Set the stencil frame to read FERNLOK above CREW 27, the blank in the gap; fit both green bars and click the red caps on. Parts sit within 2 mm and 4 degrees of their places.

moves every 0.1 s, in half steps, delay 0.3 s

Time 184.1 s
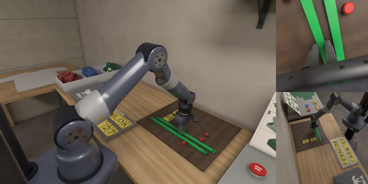C526 R559650426500600500425500434017e509532393

R457442514
R432446524
R414464530
R405480532
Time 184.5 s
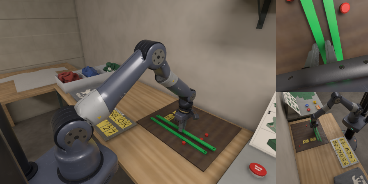C526 R556643427500600500425500434017e504525392

R404490533500502500500
R402494535
R401496533
R403496532
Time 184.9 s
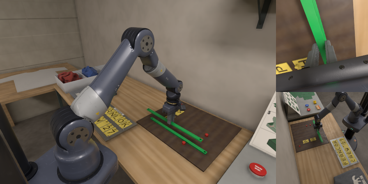C526 R537636434500600500424500434017e492516395

R404498533
R404498533
R401498533
R404498533
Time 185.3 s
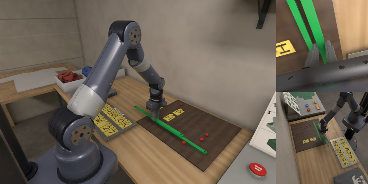C526 R516636441501600500424500435017e481511400

R404498533
R404498533
R404498533
R405498532
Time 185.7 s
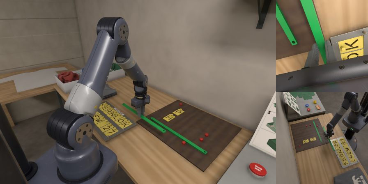C526 R494636449501600500424500435017e470510405

R404498533
R405500532
R404502533500500500500
R407506531
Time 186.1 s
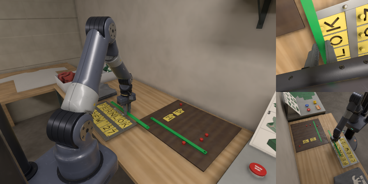C526 R472636456501600500424500435017e458510409

R413514529
R432520524
R462528513
R488524502
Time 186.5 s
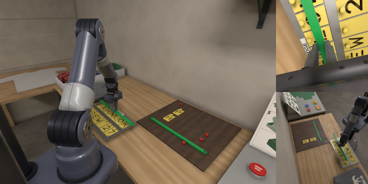C526 R451637464501600499424500435017e446512414

R499510498
hold
hold
hold
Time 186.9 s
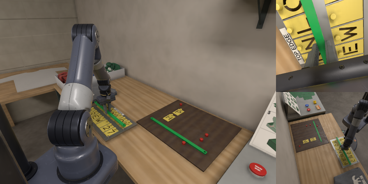C526 R444643467500600499424500435017e444516417

R498500497
R495504497
R498510497
R500512497
R500512497
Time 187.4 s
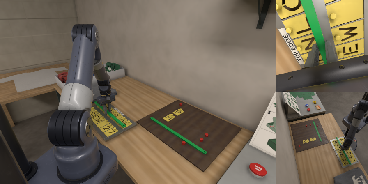C526 R443643467500600500424500435017e443516417

R500512497
R502512499
R502512499
R500508497
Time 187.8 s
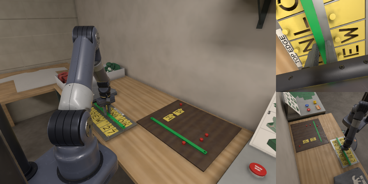C526 R443646466500600499424500435017e443518419

hold
hold
hold
R502500499500500500511
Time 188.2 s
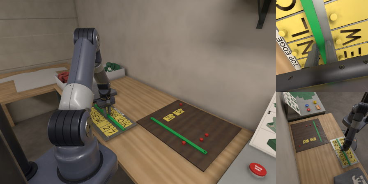C526 R443648466500600500424500435017e443520420

hold
hold
R500498497
R500494497500500500506
R500478497
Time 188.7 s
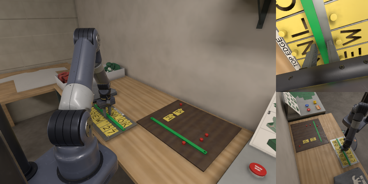C526 R443649467500600500424500435028e443520420

R507460497
R532450485
R561450474
R582462465
